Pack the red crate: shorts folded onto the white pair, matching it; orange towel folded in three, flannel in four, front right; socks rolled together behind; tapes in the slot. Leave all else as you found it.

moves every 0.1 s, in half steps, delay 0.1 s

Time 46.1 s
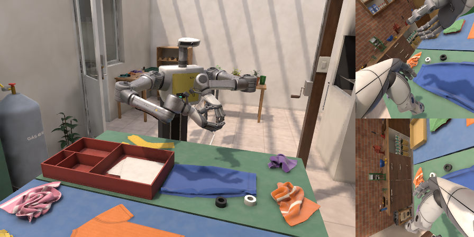C520 R552599537595478521529582450074t511506634i525596636m507596635r488597631e427591593 L549622586500600501432499573074t511494634i525404636m507404635r489404631e612580644

R505612419624566447500e530620506
R491662430630570456500
R479710458636568465500
R468728486637568473500e527614531
R460716504638568477500e526586527
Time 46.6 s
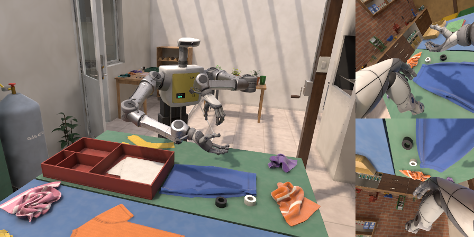C520 R549639515565476428559575528074t511506634i525596636m507596635r488597631e433621597 L549623586500600501432499573074t511494634i525404636m507404635r489404631e612580644

R454666506634572477500e527546513
R450602496626574479500e529504494
R453544492614574480500e530472479
R464502493598570481500e528456476
R474478502586564482500e527454474
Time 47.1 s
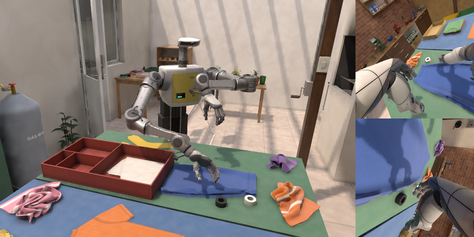C520 R535675514514564425594515530074t511506634i525596636m507596635r488597631e438623597 L549623586500600501432499573074t511494634i525404636m507404635r489404631e612580644

R482468510578556483500e526456478
R490464519568548485500e524460480
R496462521559542489500e525464482
R499464523551536491500e521470485
R503466522543528493500
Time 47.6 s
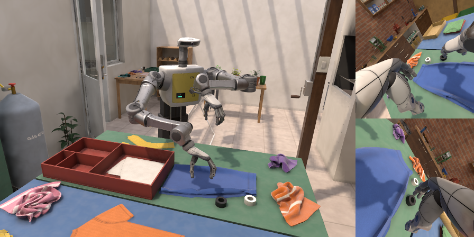C520 R531668519501597477599495485074t511506634i525596636m507596635r488597631e442613592 L549623586500600501432499573074t511494634i525404636m507404635r489404631e612580644

R504470520532520495500
R503480516522514497500
R502486510512508497500
hold
hold
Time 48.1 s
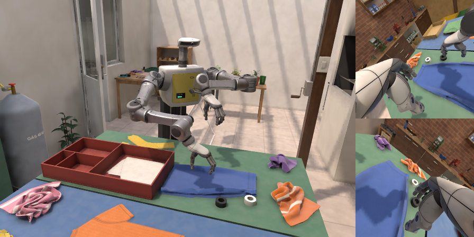C520 R531663523503600499595496470074t511506634i525596636m507596635r488597631e443610591 L549623586500600501432499573074t511494634i525404636m507404635r489404631e612580644

R500498502500500500500
hold
L501500504
R501500504 L500508502500498500500e498500498
R501504504 L500518498500496500500e498494498
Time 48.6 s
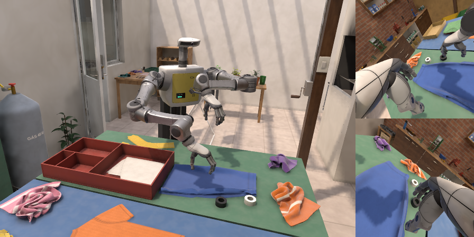C520 R531663523504600499595496470074t511506634i525596636m507596635r488597631e443610592 L549624586500600501432499573074t511494634i525404636m507404635r489404631e611580644

R501510504 L499530494500492500500e491488496
R501514504 L500538492498490500500e487484495
R500516502 L500548490498488500500e484482493
R500518502500500502500 L499556488500486500500e475486489
R501518504 L497560488500484500500e470506486
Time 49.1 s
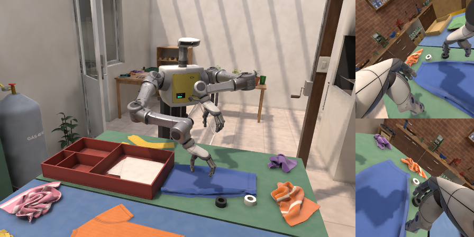C520 R531668523503600499595497470074t511506634i525596636m507596635r488597631e444612592 L549636582500600501425499566074t511494634i525404636m507404635r489404631e607576642

R501520506 L497562488498484500500e475530487
R501522504 L497562486498484498500e477544487
R503522503 L497560486498486498500e472544485
R501520504 L497562488498486500500e473542489
R501520504 L497562488498484500500
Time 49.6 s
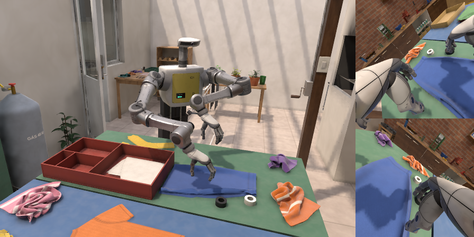C520 R531674523503600499595497470074t511506634i525596636m507596635r488597631e445615593 L548653578500600500416500554074t511494634i525404636m507404635r489404631e600585639

R500518502 L497562488498484500500
R501520504500500502500 L497562488498486498500
R501520504 L499562486498486498500
R501520504 L499560486498484500500
R500520502 L497560488498484500500
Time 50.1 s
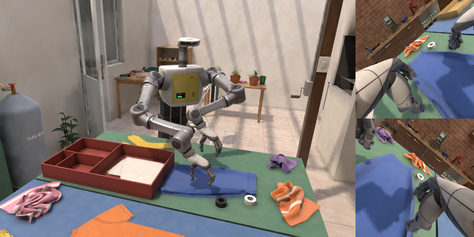C520 R531680523502600500595498470074t511506634i525596636m507596635r488597631e447618593 L547670573501600500409501541074t511494634i525404636m507404635r489404631e592598637

R501520504 L496560489500486498500e459542499
R501516504 L497552488498488498500e458534497
R501514504 L498544490498490500500e465528497
R503510503 L499532494498492500500
R501506504 L500522498498494500500
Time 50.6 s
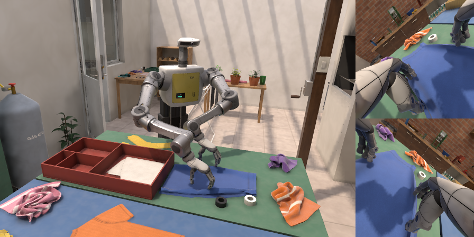C520 R532685523502600500595498470074t511506634i525596636m507596635r488597631e449621594 L546684570501600500405501531074t511494634i525404636m507404635r489404631e583606637

L502510502
hold
hold
L500498502
hold
R501498504
